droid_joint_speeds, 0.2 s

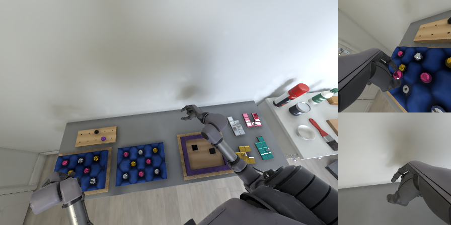R joints -19 18 129 16 -55 69, 437 -271 151, 39 63 -67, 79 -60 -11, 22, tips 15 21 125, 23 72 126, 5 43 74, -11 40 66, -27 38 59. L joints -1 22 107 -4 -78 37, 460 442 97, -3 7 -100, -85 -53 -1, 12, tips 14 -28 124, 22 -65 125, 5 -45 64, -12 -42 57, -28 -39 52. Torso joints 529. Base. Camera 214 -33 802, 39 -23 -89, -52 -85 0

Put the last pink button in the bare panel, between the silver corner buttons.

[-0.01, -0.01, 0.01, 0.00, 0.00, -0.01, 0.77, 0.000, 0.000, 0.000, 0.000, 0.000, 0.000, 0.000, 0.000, 0.000, 0.000, 0.000, 0.000, 0.000, 0.000, 0.000, -0.37, 0.26, 0.16, 0.22, 0.29, 0.06, 1.00, 0.000, 0.000, 0.000, 0.000, 0.000, 0.000, 0.000, 0.000, 0.000, 0.000, 0.000, 0.000, 0.000, 0.000, 0.000, 0.000, 0.000, 0.000, 0.00]
